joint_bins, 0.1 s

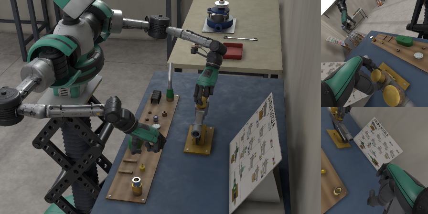R joints 94 101 -93 114 98 -53 -16, 412 -409 1044, 0 0 -100, 90 43 0, 27, tips 16 17 107, 16 76 107, 6 44 74, -10 40 66, -21 39 60. L joints 79 26 -78 62 114 -79 -77, 530 64 984, -2 -2 -100, 30 95 -2, 37, tips 16 -22 124, 24 -75 126, 6 -73 125, -10 -43 56, -22 -41 51. Torso joints 327. Base. Camera 731 -1568 1969, -19 83 -53, 98 21 -3

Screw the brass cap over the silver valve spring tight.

128 128 128 128 128 128 128 73 128 128 128 128 128 128 128 128 128 128 128 128 128 128 128 127 142 124 152 111 154 173 117 128 131 128 128 126 128 128 126 128 128 129 129 128 128 129 128 128 128 128
